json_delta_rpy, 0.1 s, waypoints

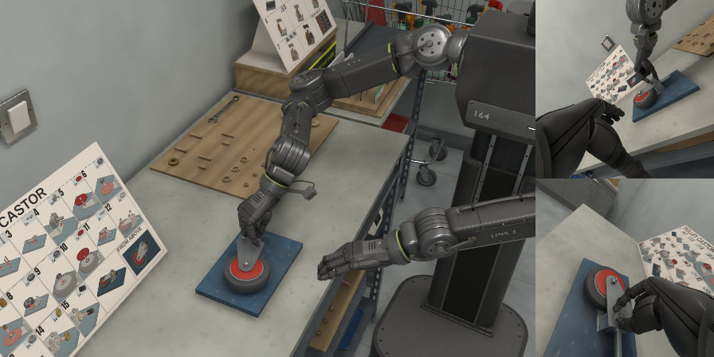R 553 -395 73, 0 0 -100, 92 -39 0, 0, tips 4 32 105, 24 45 105, 5 38 59, -8 34 54, -18 35 47. L 588 -168 117, 12 -27 -96, -41 87 -29, 81, tips 13 10 103, 18 -89 104, 3 -90 105, -11 -90 102, -24 -88 86. Base. Camera 1316 101 938, -68 -41 -61, -52 85 0

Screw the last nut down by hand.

{"right": {"position": {"x": -0.5, "y": -0.4, "z": 0.1}, "thumb": {"thumb_x": 9.8, "thumb_y": 10.6, "thumb_z": -3.0}, "index": {"index_x": -5.6, "index_y": -11.1, "index_z": -4.7}, "middle": {"middle_x": 0.0, "middle_y": -0.1, "middle_z": 0.0}, "ring": {"ring_x": 0.0, "ring_y": 0.0, "ring_z": -0.8}, "little": {"little_x": 0.2, "little_y": 0.0, "little_z": 0.0}}, "left": {"position": {"x": -0.9, "y": 0.6, "z": 0.1}}}
